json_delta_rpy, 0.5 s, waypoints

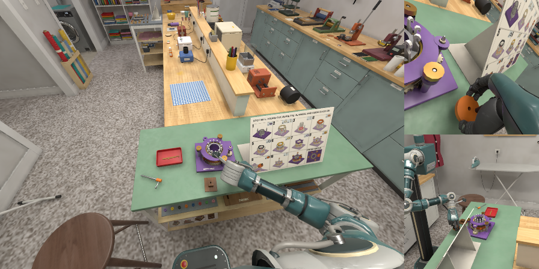R 405 -243 48, 1 1 -100, 50 -87 0, 44, tips 15 14 124, 25 74 125, 7 73 125, -10 41 57, -22 41 52. Base. Head -10 50. Camera 128 -18 730, 63 -11 -77, -18 -98 0

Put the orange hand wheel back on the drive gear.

{"arm": {"position": {"x": 51.0, "y": 1.1, "z": 70.0}, "rotation": {"roll": -0.1, "pitch": -0.5, "yaw": 15.0}, "grip": 0.30, "thumb": {"thumb_x": 2.0, "thumb_y": 32.0, "thumb_z": -7.5}, "index": {"index_x": -2.5, "index_y": -15.0, "index_z": -3.0}, "middle": {"middle_x": -1.0, "middle_y": -15.5, "middle_z": -5.0}, "ring": {"ring_x": -0.8, "ring_y": 1.7, "ring_z": -0.9}, "little": {"little_x": 0.3, "little_y": 0.1, "little_z": -0.5}}, "base": {"forward": 0.1, "left": 0.0, "turn_left": 0.0}, "head": {"pan": 0.1, "tilt": 0.0}}
